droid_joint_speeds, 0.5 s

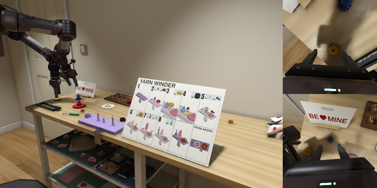R joints 81 27 -108 90 -49 -26 -48, 557 -62 129, 41 12 -91, 26 -97 -1, 50. L joints 82 9 -126 68 -52 6 109, 512 75 43, 0 0 -100, -70 -71 0, 84. Torso joints 851. Base. Camera -365 -1321 482, 78 56 -28, 58 -82 -2

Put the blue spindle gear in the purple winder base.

[-0.25, -0.32, -0.11, -0.66, 0.39, 0.10, -0.30, 0.58, 0.00, 0.00, 0.00, 0.01, 0.00, 0.00, 0.00, 0.24, 0.000, 0.000, 0.000, 0.000]
